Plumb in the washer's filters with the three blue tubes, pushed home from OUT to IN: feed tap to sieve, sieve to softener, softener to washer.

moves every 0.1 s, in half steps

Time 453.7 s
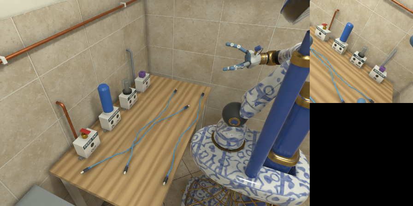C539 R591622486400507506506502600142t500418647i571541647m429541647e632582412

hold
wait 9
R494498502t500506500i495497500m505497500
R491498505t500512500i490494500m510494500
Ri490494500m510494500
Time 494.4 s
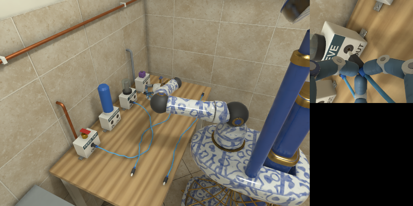C539 R480705531426557537551582475010t500487631i512505632m489505632e503646433

R455528504e501520515
R465520503e499516504
R473516501500500500500e499508496
R481512500m506499496e500510500
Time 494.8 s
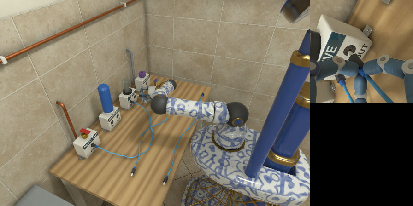C539 R473710531425557534552582476010t500487632i512505632m489505632e503649434

R489504499
hold
Ri494500497m505499497
Rt500499501i495501498m504500498
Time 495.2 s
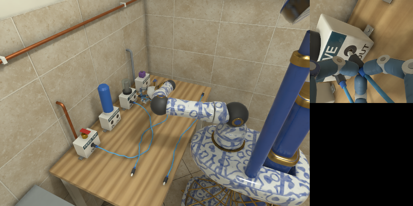C539 R472710531426557534552582476010t500487631i512505632m489505632e503650434

R500500500
R492504502496502495500t500499500
R486508502494504489500
R490504501t500500499i498499498m502499498
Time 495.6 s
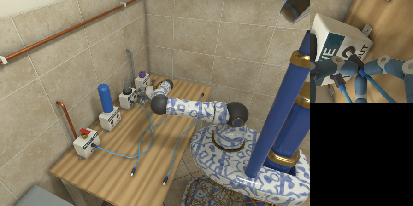C539 R470711532429561534555579473010t500486632i512506632m489506632e503649434

Ri498500499m502499499
hold
hold
R498504501499500496500
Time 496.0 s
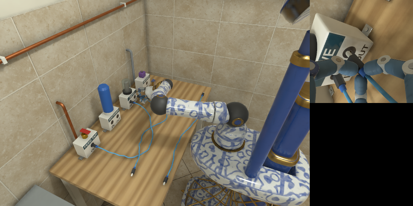C539 R470711532429562534556579473010t500486631i512506632m489506632e503649433

R496506499498500492500
R494506500
R494506500
R493506498
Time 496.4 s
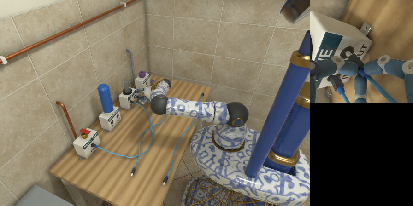C539 R469713532431564533558577472010t500486631i512506632m489506632e503649433

R491506499
R492502501
R495500504
R493498504
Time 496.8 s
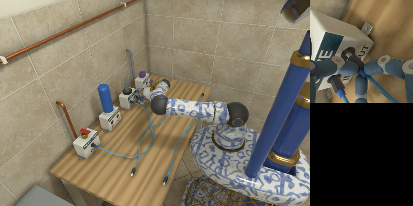C539 R467714532431564533558577472011t500486631i512506632m489507632e503649434

R493498504i497499498m503499498
Rt500501500m503498498
R494498502i496498498m504497498
Ri496498498m504497498
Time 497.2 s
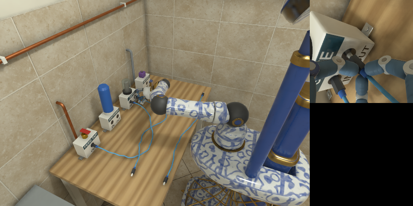C539 R467713532431564533558577472011t500487631i512507632m489507632e503649434

hold
hold
hold
R494494502
R492490502e500500500
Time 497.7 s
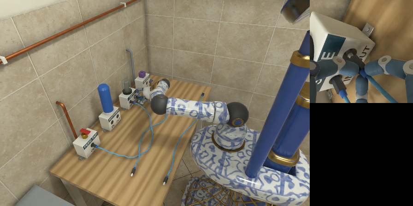C539 R467712532431564533558577472011t500487631i512507632m489507632e503649434

R489492504e500502500
R483498506e501502502
R477500507e501504508
R475498506e500506506
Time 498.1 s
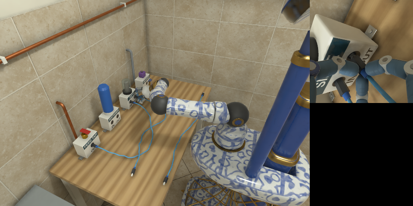C539 R465712533431565534558576472012t500487631i513508632m489508631e503649434

R470500506i495497498
R466502507
R466502507
hold
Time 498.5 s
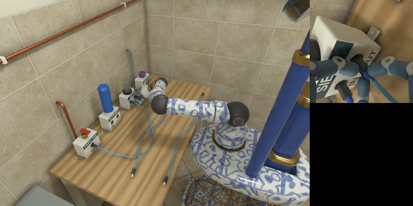C539 R464712533432565534558576472014t500487631i513511631m488511631e503649434

R484500503
R492502502
R502502499
R506500498
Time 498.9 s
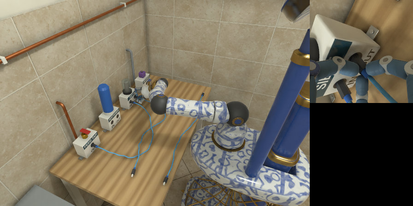C539 R464712533431564534558577472011t500487631i513508632m488507632e503649434

R506498498
R502498499t500501499i494497497m505497497
Rt500502499i494497496m506497496
Ri493496495m507497495
Rt500502499m508496495
Ri492496494m508496494
Rt500502499i491496494m509496494
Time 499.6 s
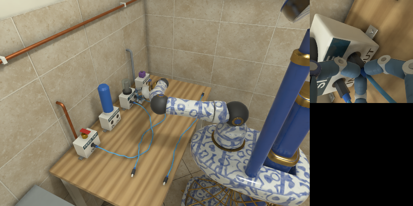C539 R465712533431564533558577472008t500490630i512506632m488505632e503649434

Rt500502499i490495493m510496493
Rt500502499m510495493
hold
R502496499t500501499i495498497m505498497
R504496499t500499500i501500500m500501500
R511492496i501501500m499501500
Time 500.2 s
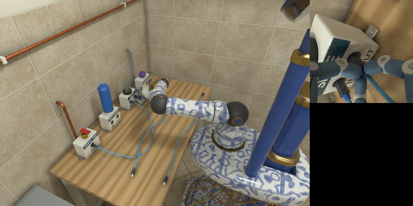C539 R465712533431564534558577472008t500491629i512506633m488505633e503649434

R522486491t500497501i502501500m498501500
R535476484498496501500t500497501i503502500m498501500
R542462482500492500500t500491502i507504500m493504500e501478497
R544452467500484500500t500488502i508506500m492506500e501474489
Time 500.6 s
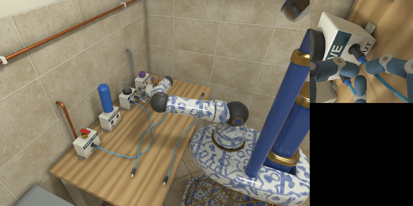C539 R472706530430564532558577474015t500487630i515508633m485507633e503645433

R536452442499476498500t500489502e501470485
R522460421500470500500e500474475
R509476405498464501500t500497501e498484467
R499490399497462499500e498488463
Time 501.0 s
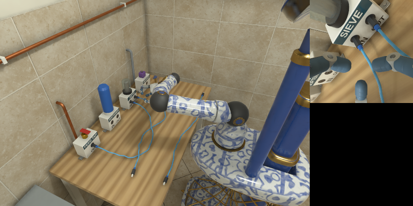C539 R477698513425564516562577487033t500476632i521512633m479512633e503639427

R495496401499460498500e499492465
R492498406500460500500e504472473
R492498410498462501500e512444486
R490500413498460501500e513442489
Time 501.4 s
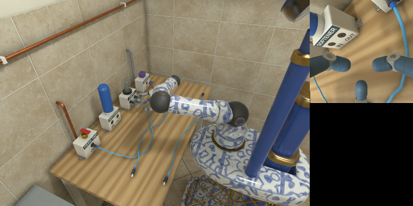C539 R476698491423564495564577505034t500475633i522513633m479512633e504632420

R488500413497460499500e514450491
R488500413497460499500e516450491
R491498415500460500500e515458487
R492498416501462497500e518458484
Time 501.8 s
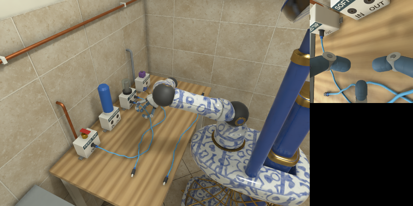C539 R474697471428564472559577523034t500475633i522513633m479512633e507622417

R489500415501462496500e516466478
R490498417501460496500e509486470
R490498417503460495500e506494460
R489500415503462495500e506498454
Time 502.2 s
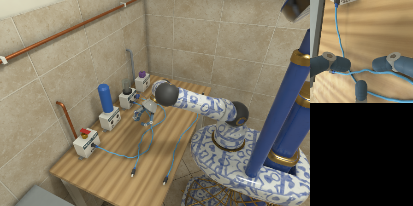C539 R472698452441567454552575541034t500475633i522513633m479512633e510617410

R488498413503462495500e507500451
R488500411504464494500e510500448
R488500407507464496500e515498443
R488502405507464496500e517500442
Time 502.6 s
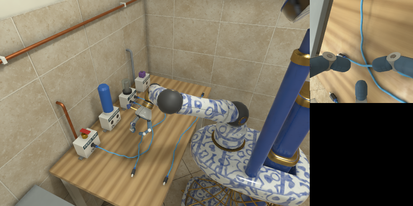C539 R469698432459571443541571558034t500475633i522513633m479512633e512617397

R487504401505464496500e517504444
R487512401505466496500e518508446
R488520405506468498500e517514448
R491534421506474498500e510522459
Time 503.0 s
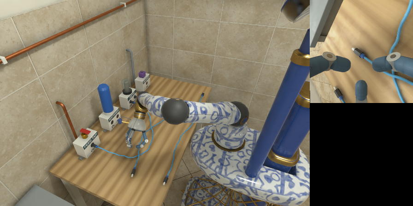C539 R467700410477575438526567570034t500475633i522513633m479512633e516619385

R491546440504480499500e501528472
R491548461502486499500e495530485
R494548477e492530490
R498540486e494524494
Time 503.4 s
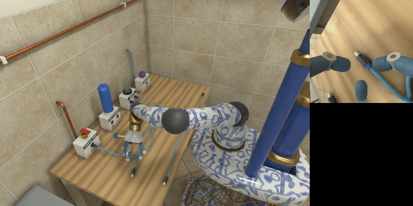C539 R465711400485576437519565574034t500475633i522513633m479512633e516625380

R499528490e497516497
R499518496e497510499
Re499504498
hold
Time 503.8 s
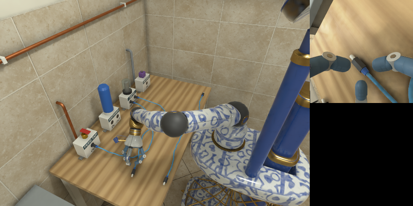C539 R465716399484576437519565574034t500475633i522513633m479512633e515628380

hold
R509508489
R516520478
R516530478500498500500
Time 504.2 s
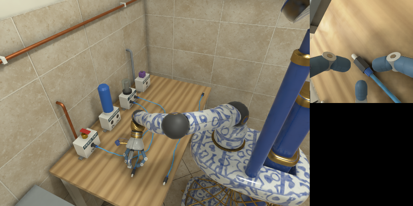C539 R467719396484576437518565574034t500475633i522513633m479512633e516628378

R511534484
R506530492
R501522497e495522497
R501516497
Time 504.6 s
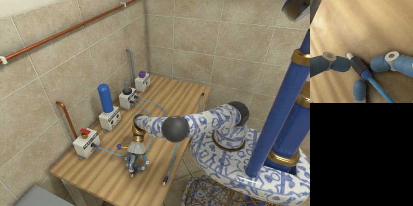C539 R469723395485576437518564574032t500475633i521509632m479509632e515631377

Rm500503501
Ri500504502m499505502
Ri500505502
Rt500504500i498503502m502504502
Rt500506500i495501501m504502501
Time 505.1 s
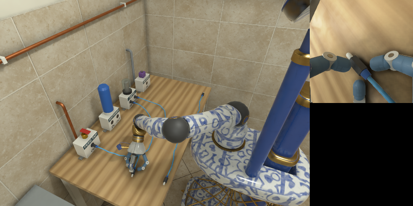C539 R469723395485577438518564575030t500477633i522509632m479509632e516632376

Rm504501501
Rt500504500i494501500m505501501
Rt500504500i494501500m505501501
R499510496i495501501m505501501
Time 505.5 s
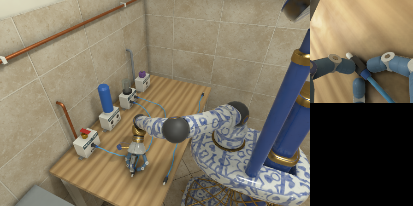C539 R469724395485577438518564575021t500483633i518506632m482506632e516632376

Rt500504500i495501501m505501501
Rt500498500i495501501m505501501
Ri495501500m506501500
Ri499503500m506501500
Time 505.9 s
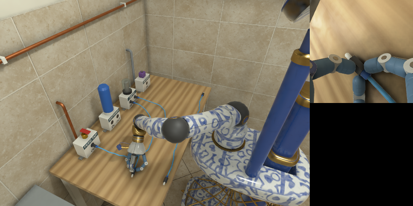C539 R469724395485577438518564574016t500482633i514504632m486504632e516632377

Rt500501499i498502499m503503499
Rt500504498i495501498m504502498
R499506498t500505498m504501498
R501492497i494500498
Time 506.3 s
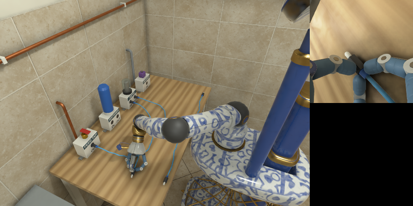C539 R468724394485577438518564574013t500484631i514505632m487505632e516632377

R501476497
R500452500496506501500i494498497m505498497
R501436502494514502500e520454496
R503428501492524502500e527448491
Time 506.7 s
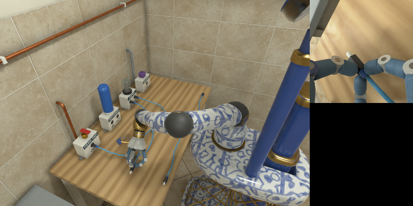C539 R469713394479575437523567571012t500486631i513506632m488505632e518625376

R502428506490532503500e530442496
R498440526489534504500t500500501i494498496m506498496e520452508
R495458544489532506500e506468519
R495474554489534506500e497478522
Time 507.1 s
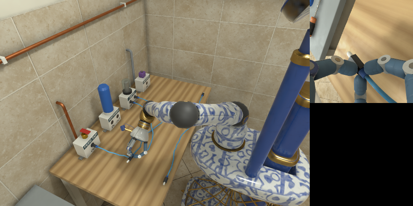C539 R467701401460568439537573557012t500485631i513506632m488505632e523614377

R495484556491536505500e493486523
R495490556492536507500e492490521
R495494554494534506500e494494519
R495498554494534506500e493496517
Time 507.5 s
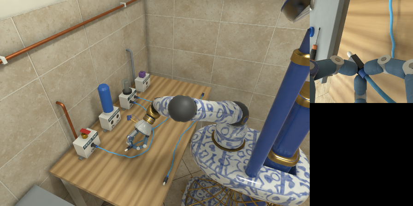C539 R466699414442563448547578541012t500485631i513506632m488505632e521612382

R496498552494534508500e494496515
R496498552496536508500e497496509
R495500550497536505500e499498504
R494502552499536503500i494498495e501498502
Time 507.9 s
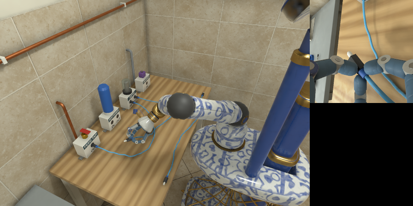C539 R464698426427558465553581525012t500485631i513506632m488505632e520611385

R494502552499536503500e502498499
R494500552501538502500e505496496
R494500552500538500500e504496494
R492502553500536500500e504500492
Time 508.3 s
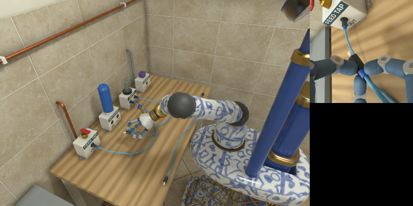C539 R463699438419557486557582509012t500485632i512506632m488505632e521611385

R490504554500536500500e504502492
R491502556500538500500e503502491
R490502558502538499500m506499496
R486506559502538499500
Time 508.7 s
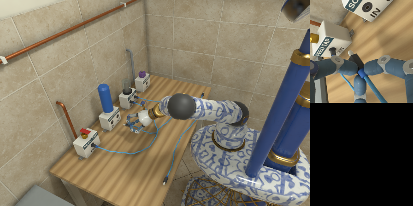C539 R461699452419558510557582493012t500485632i512506631m488505632e521611384

R483510563500538500500
R475514565500536500500
R466518562502534499500
R456526540502524499500e480538498
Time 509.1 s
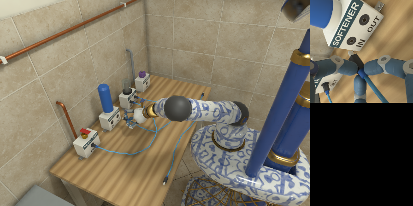C539 R455703466424558530553582478012t500485632i512506631m488505632e518615386

R451532518500514500500e480544496
R453530505500508500500e484536501
R462524500
R473516501
